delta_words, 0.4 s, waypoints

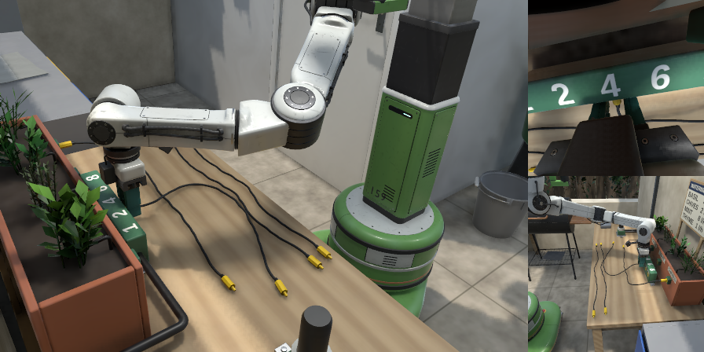R -255 569 766, 0 100 0, -59 0 80, 26. Base. Camera 613, 3 53 85, 100 -5 0

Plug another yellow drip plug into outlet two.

R right 19 up 59 near 1 ccw 14 B500500500
